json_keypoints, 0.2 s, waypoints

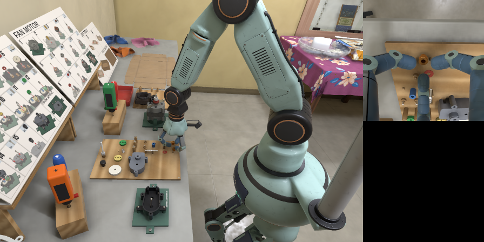R 305 -155 25, -1 0 -100, 49 87 0, 24, tips 0 -20 133, 17 10 132, -17 10 133. Base. Camera 357 527 671, -9 -80 -60, -100 5 8
{"arm": {"points": [305.6, -155.1, 145.3, 294.0, -174.2, 25.4, 315.6, -136.3, 25.2], "thumb": [0.0, -19.8, 132.8], "index": [17.0, 10.1, 132.4], "middle": [-17.1, 10.0, 132.7]}, "base": [0.0, 0.0, 0.000]}

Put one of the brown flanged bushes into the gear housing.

{"arm": {"points": [305.6, -155.1, 143.9, 294.1, -174.6, 24.0, 316.0, -136.0, 23.8], "thumb": [0.0, -20.4, 133.1], "index": [17.2, 10.3, 132.6], "middle": [-17.4, 10.1, 132.9]}}
